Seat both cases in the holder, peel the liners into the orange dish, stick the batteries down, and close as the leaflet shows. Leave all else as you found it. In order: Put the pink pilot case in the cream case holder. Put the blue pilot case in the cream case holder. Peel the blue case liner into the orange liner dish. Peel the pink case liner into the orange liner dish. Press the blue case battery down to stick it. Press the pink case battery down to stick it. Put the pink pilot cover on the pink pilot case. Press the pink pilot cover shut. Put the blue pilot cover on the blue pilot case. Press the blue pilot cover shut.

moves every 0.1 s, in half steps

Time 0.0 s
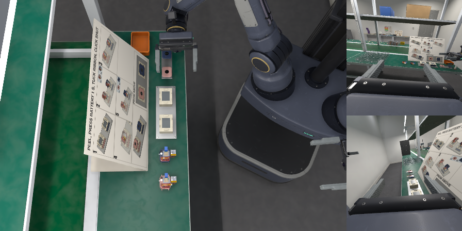C570 R509748377502507400400508499110e546677421 L603723296401507491491502600110e705667340

R502498501 L502500501
B495498500
B483493500
B469487500
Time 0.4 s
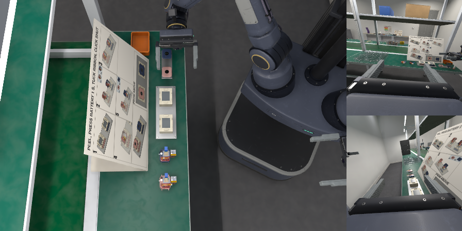C570 R509747382502507400400508499110e546677425 L604723301401507491491502600110e705667344

B459483499
B455482499
B460484500
B469487500
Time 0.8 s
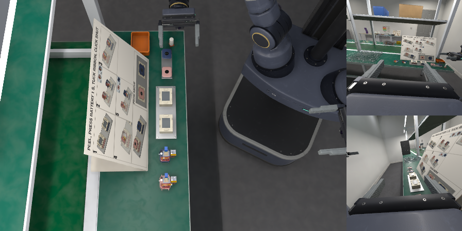C570 R511747402502507400400508499110e548677444 L605723322401507491491502600110e707667363

L501500496 B483493500
hold
hold
hold
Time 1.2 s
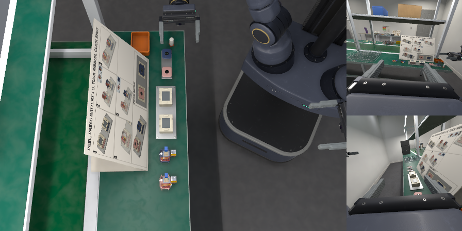C570 R511747404502507400400508499110e548677449 L606723324401507491491502600110e707667368

hold
hold
hold
R497502491508500501460
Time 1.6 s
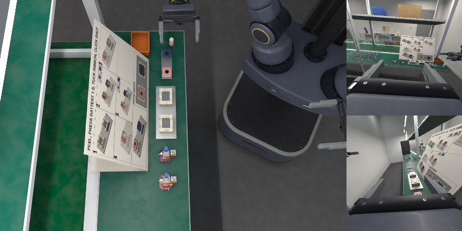C570 R511748405502508400400508499110e548677449 L606723324401507491491502600110e707667368

R490506480518498504460
R485508468528498505460
R479512460534498505500
R478514457538498506462
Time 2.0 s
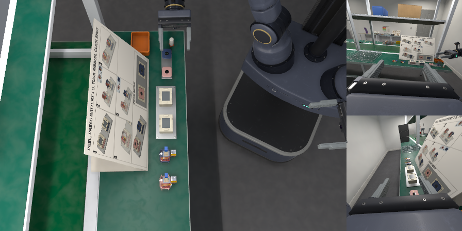C570 R507750397503530405400505498073e552673444 L606723324401507491491502600110e707667368

R478514459538498506500
R478512459538498506500
R479514460536498505500
R479514460536498505500
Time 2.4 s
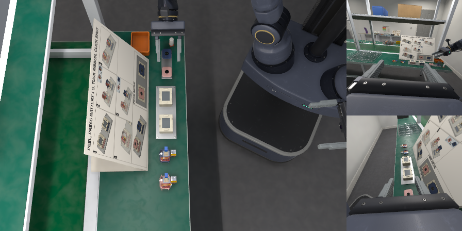C570 R502754388503556417400502497057e557669439 L606723324401507491491502600110e707667368

R479514462536498505500
R483510469528498503500
R490506480520500502500
R495502490510500503500
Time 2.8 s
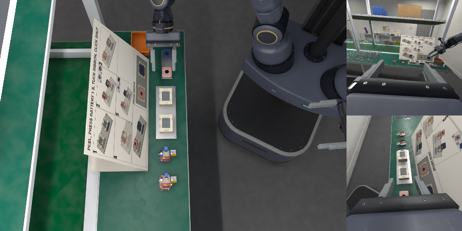C570 R498756381503571429400500496057e558669438 L606723324401507491491502600110e707667368

hold
hold
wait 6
R503498503
hold
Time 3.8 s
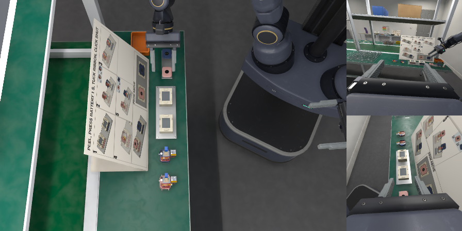C570 R498756381503571429400500496057e558669437 L606723324401507491491502600110e707667368

R502498501
hold
hold
R503502478
R503506451
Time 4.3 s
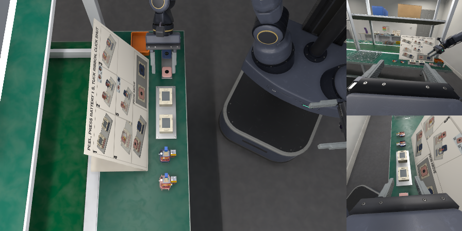C570 R498756378503571429400500496057e558669437 L606723324401507491491502600110e707667368

R506512424
R507514406
R505516399
R506516397
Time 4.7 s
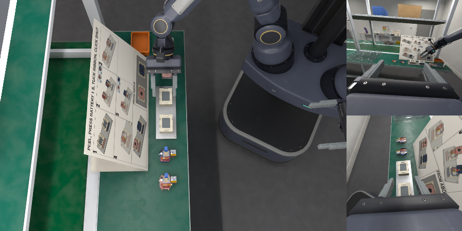C570 R499760357503571429400500496057e550672437 L606723324401507491491502600110e707667368

R506516397e447530483
R507514395e445532474
R504514398e448530460
R505516399e454530447
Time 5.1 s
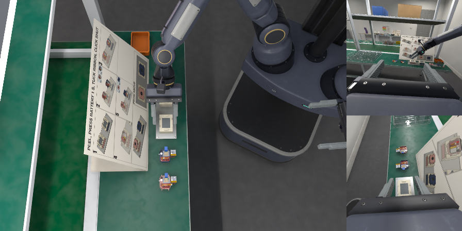C570 R500764334503571429400500496057e538679430 L605723324401507491491502600110e707667368

R505518399500502500500e459530438
R504520398e464532429
R504520398e470532423
R503522400e478534419
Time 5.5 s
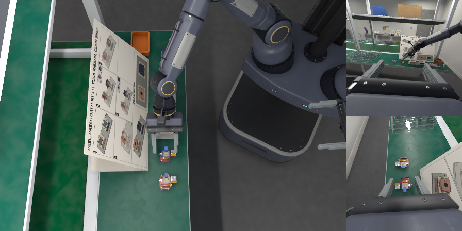C570 R501769311503571429400501496057e530686415 L605723324401507491491502600110e707667368

R502522402e485536417
R503522406e491536417
R503516427e498530436
R502510448e500522454
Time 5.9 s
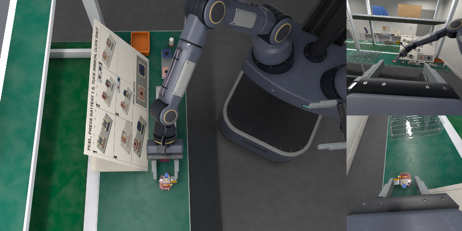C570 R501773294503571430400501497057e528694398 L606723324401507491491502600110e707667368

R500504475e499512477
Re500504494
hold
hold
hold
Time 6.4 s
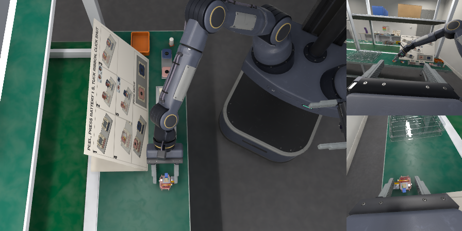C570 R501774291502571429400500497057e528695395 L606723324401507491491502600110e708667368

hold
R501512490
R501524477
R502526475
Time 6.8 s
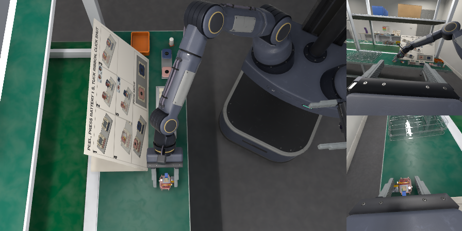C570 R501778287503571429400500497057e527698393 L606723324401507491491502600110e708667368

R499520483
R494508492
R491498501
R490492505
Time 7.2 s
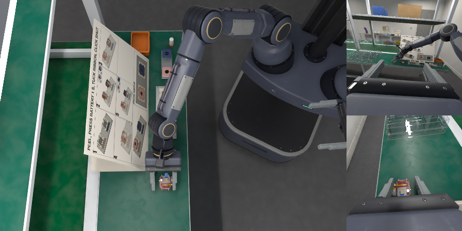C570 R500779286502571429400500497057e526700390 L606723324401507491491502600110e708667368

R490488505
R497490503
R505494504
R512500502
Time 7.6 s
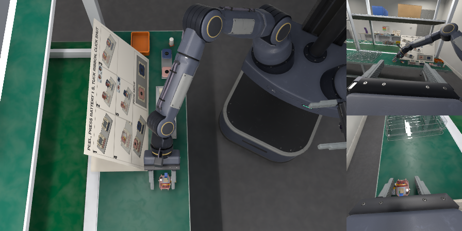C570 R499778286502571429400500497057e526700391 L606723324401507491491502600110e708667368

R515502501
R510502501
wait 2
R502498501500500500475
hold
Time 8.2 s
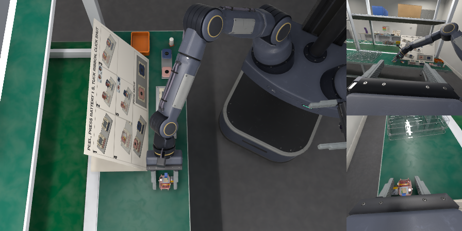C570 R501779286502571429400500497057e527699391 L606723324401507491491502600110e708667368

hold
hold
hold
hold
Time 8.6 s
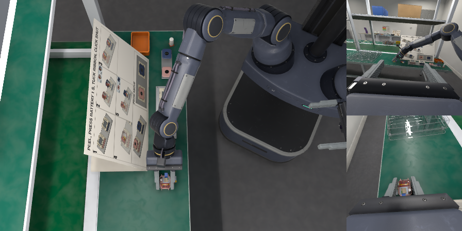C570 R501779286502571429400500497036e527699391 L606723324401507491491502600110e708667368

R501494503
R500476506499500502494
R501456515
R502454545
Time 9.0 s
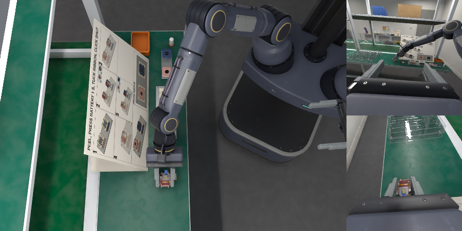C570 R501773289502571429400499497036e528696393 L606723324401507491491502600110e708667368

R503462577
R503472595
R502482599e505468583
R501486601e506474584
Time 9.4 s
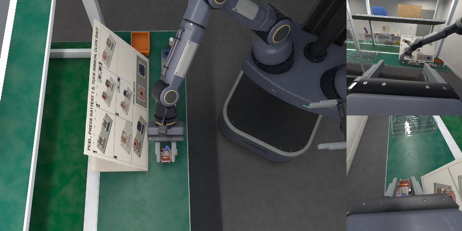C570 R501767309501571429400499497036e530687409 L606723324401507491491502600110e707667368

R502490606
R502498606
R500508599
R498510577
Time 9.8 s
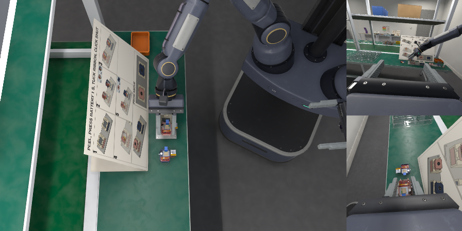C570 R501768331502571429400499497036e534682426 L606723324401507491491502600110e707667368

R500508552
R502504528
R501500509
hold
hold
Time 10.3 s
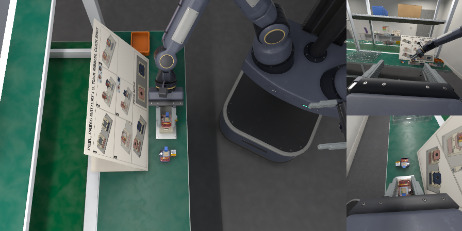C570 R501769336502571429400500497036e536681430 L606723324401507491491502600110e707667368

R502504501
R502510501500502500500
R502512501
R501510503
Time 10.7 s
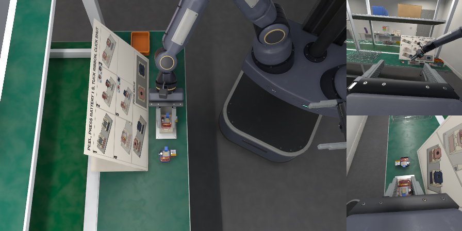C570 R501770336501571429400500498036e534682430 L606723324401507491491502600110e707667368

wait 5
R502498501500500500500
hold
hold
hold
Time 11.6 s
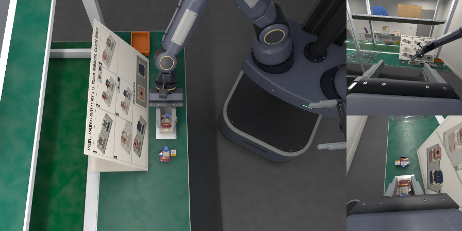C570 R501771336501571429400500498036e534682430 L605723324401507491491502600110e707667368

R502498501500500500520
hold
hold
hold
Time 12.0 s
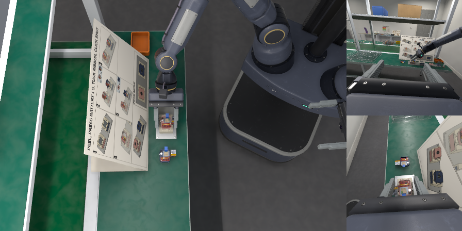C570 R501771336501571429400500498056e534682430 L606723324401507491491502600110e707667368

hold
hold
hold
R501488498502500501500
R502476492
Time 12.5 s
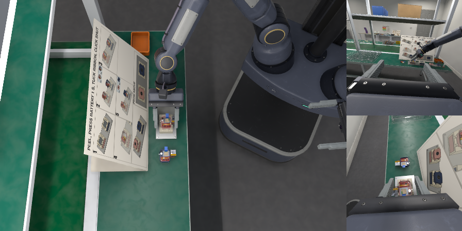C570 R501769335501571430400500498056e535682430 L605723324401507491491502600110e707667368

R502484469504500499500
R499506439506500500500
R499520420506498500500
R499522420506500500500
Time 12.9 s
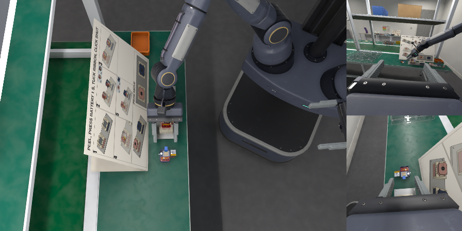C570 R500771322503574433400501497056e532684420 L605723324401507491491502600110e707667368

R500518435506500502500
R502512454
R501506477
hold
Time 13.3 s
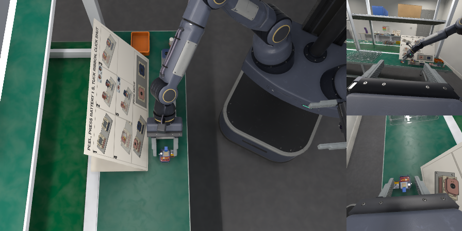C570 R501774313502576435400500497056e530687410 L606723324401507491491502600110e707667368

R500498500
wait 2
R502506494
R503516484
R502520482
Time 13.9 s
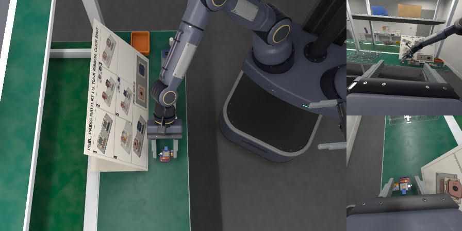C570 R500776311502575434400500497056e529688408 L606723324401507491491502600110e707667368

R503518484
R501510492500500500500
R501504498
hold
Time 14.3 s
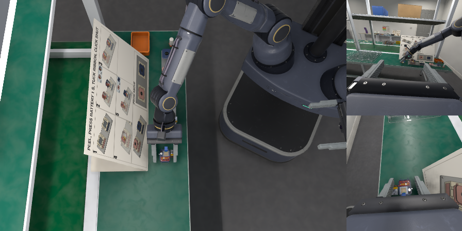C570 R500779309502576435400500497056e528691405 L606723324401507491491502600110e707667368

hold
R502498501500500500475
hold
hold
hold
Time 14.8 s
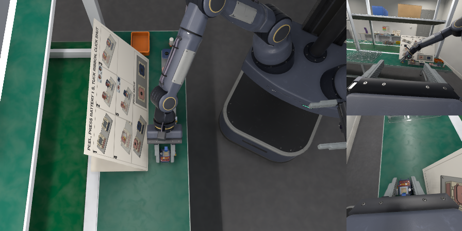C570 R501779309502576435400500497037e528691405 L606723324401507491491502600110e707667368

hold
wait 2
R501480503500500500494
R500458506
R501438515
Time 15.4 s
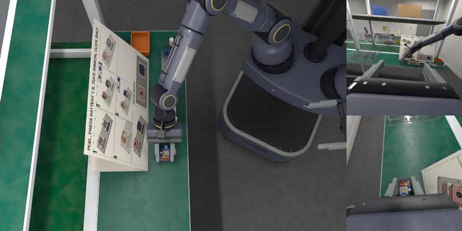C570 R500776309502576435400500497036e530688406 L605723324401507491491502600110e707667368

R502426526
R502438551
R501466580e523472566
R502486599
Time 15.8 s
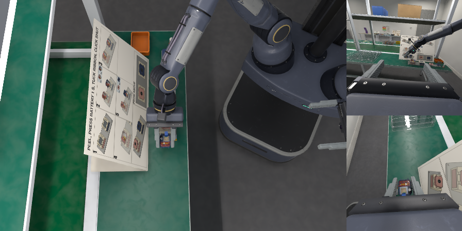C570 R501763320502576435400500497036e536681417 L606723324401507491491502600110e707667368

R499494607
R500496603
R502498604
R501508601
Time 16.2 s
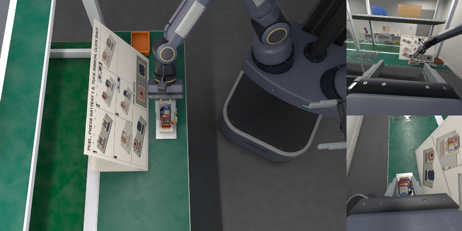C570 R500762343502576435400500497036e544675430 L606723324401507491491502600110e707667368

R500524597
R499530575
R499528554
R502518528
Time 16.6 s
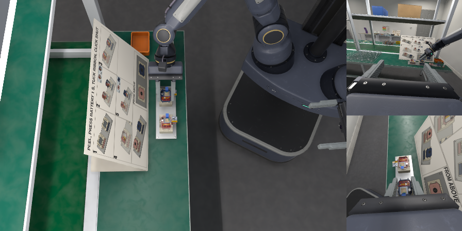C570 R500767359502575434400500497036e548674434 L606723324401507491491502600110e707667368

R501506511
hold
hold
R502506501
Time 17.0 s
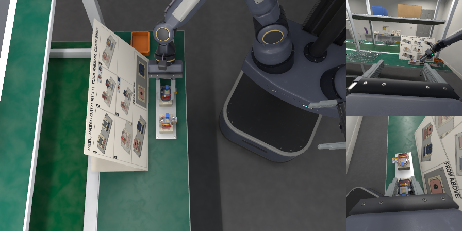C570 R500769361502576435400500497036e547674435 L606723324401507491491502600110e707667368

R502512501
R502512501500502500500
R502508501
R502504501
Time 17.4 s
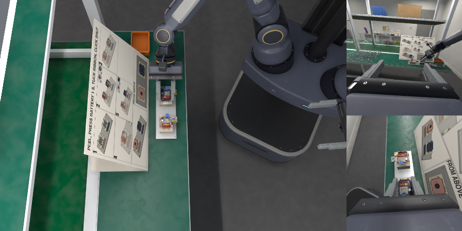C570 R500771361502576435400500498036e546675434 L606723324401507491491502600110e707667368

hold
hold
hold
hold
R502500501500500500512
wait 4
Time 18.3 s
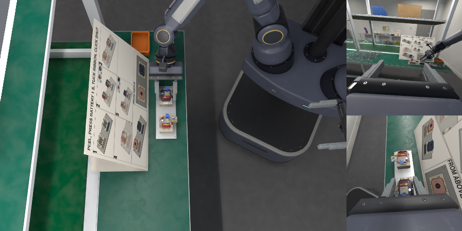C570 R500772361501576435400500498048e546675434 L606723324401507491491502600110e707667368

hold
R501490503496500499500
R501476503490500499500
R503472518483500501500
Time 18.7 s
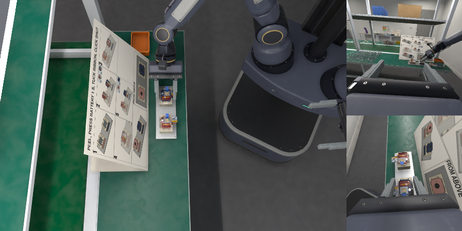C570 R500770361502573432400500498048e547674435 L606723324401507491491502600110e707667368

R505478544475498500500
R504490554473498500500
R502502545477500499500
R503512524484500499500
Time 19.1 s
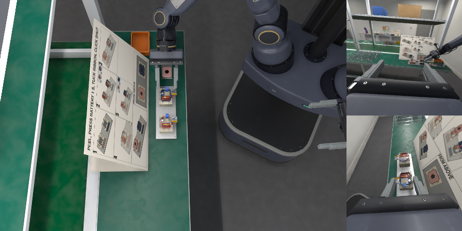C570 R501767371502560420400500497048e548674439 L606723324401507491491502600110e707667368

R504516501
R502514492
hold
hold
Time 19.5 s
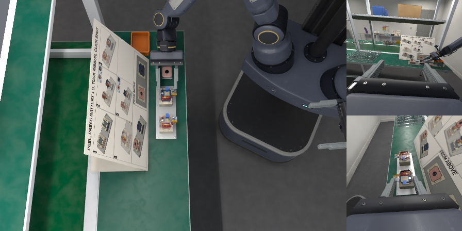C570 R501770371503557418400500497048e545676439 L606723324401507491491502600110e707667368

hold
R502498501500500500460
hold
hold
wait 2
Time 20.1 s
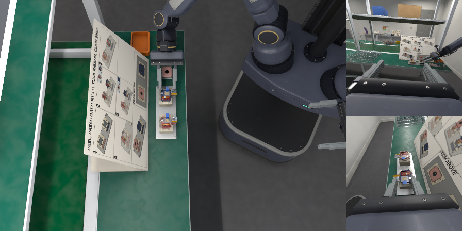C570 R501770371503557418400500497031e545676439 L606723324401507491491502600110e707667368

hold
hold
hold
R502500501
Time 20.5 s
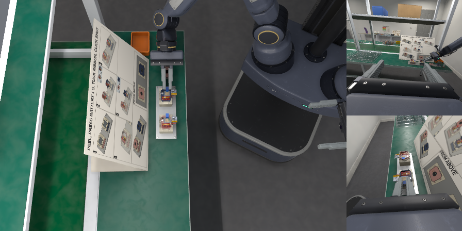C570 R501770371503557418400500497009e545676439 L606723324401507491491502600110e707667368

R500502500500500500497
hold
R501498503500500500506
R501496503
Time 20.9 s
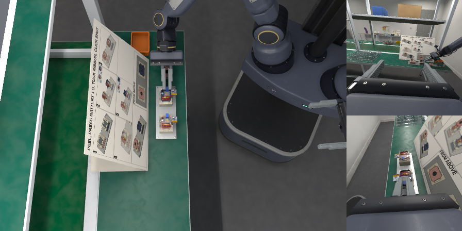C570 R501770371503557418400500497009e545676440 L606723324401507491491502600110e707667368

R502492501
R502486501
R501476498
R499470508
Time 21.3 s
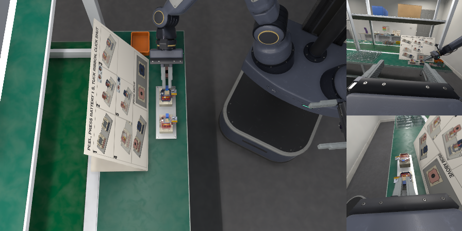C570 R501767371503558418400500497009e547675439 L606723324401507491491502600110e707667368

R500472527
R500478538
R500488534
R499496523
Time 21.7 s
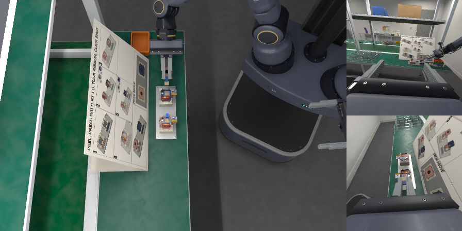C570 R500763378503557418400500497009e551673439 L606723324401507491491502600110e707667368

hold
hold
hold
R495500522
R488500544
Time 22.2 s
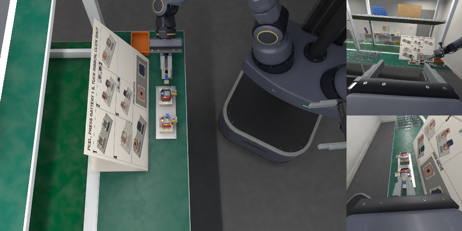C570 R500763379503557418400500497009e551673439 L606723324401507491491502600110e707667368

R480502567
R475504582e487512521
R472504592
R472504592
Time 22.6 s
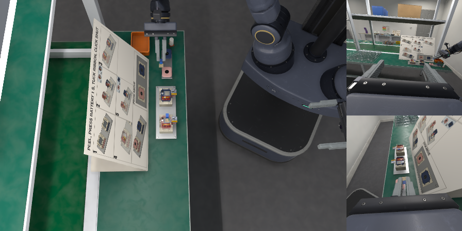C570 R494764397503557418400500497009e548675443 L606723324401507491491502600110e707667368

R463508587
R453514581
R440522561
R431528545501500503500
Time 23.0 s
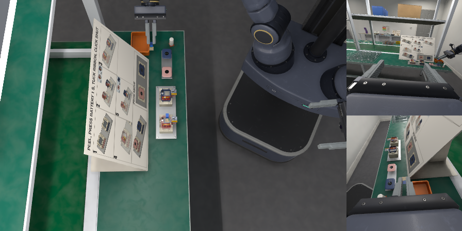C570 R484767415503557418400501497009e540683449 L606723324401507491491502600110e707667368

R441524525
R460516514
R481506506
hold
